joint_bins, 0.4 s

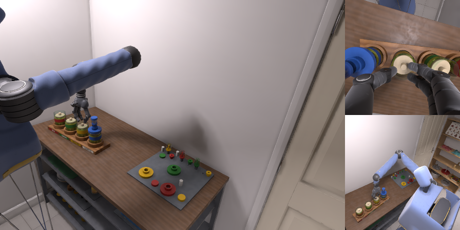R joints 103 13 -112 113 -66 4 99, 618 82 181, 0 3 -100, 1 100 3, 26, tips 0 -25 177, 15 23 178, -15 23 178. Torso joints 799. Base. Camera -346 -1066 951, 82 38 -44, 46 -88 10

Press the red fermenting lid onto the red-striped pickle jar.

149 145 138 143 120 148 129 84 128 123 128 128 132 128 128 133 128 128 128 128 128
